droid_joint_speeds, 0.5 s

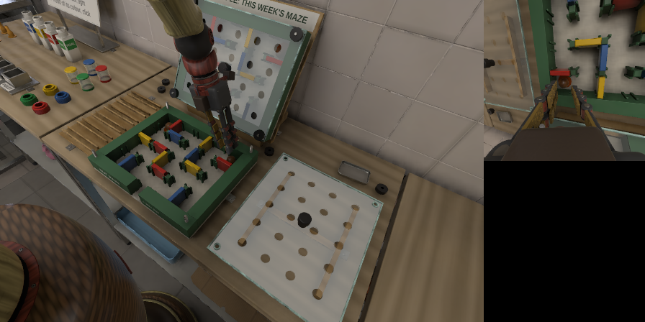R joints -15 21 42 86 -29 38 -148, 578 63 946, 4 -30 -95, -13 94 -30, 32. Torso joints 335. Base. Camera 220 -294 1453, 51 41 -76, 67 -74 5

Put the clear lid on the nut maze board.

[0.18, -0.10, -0.06, 0.07, 0.16, 0.08, -0.02, 0.66, 0.000, 0.000, 0.000, 0.000]
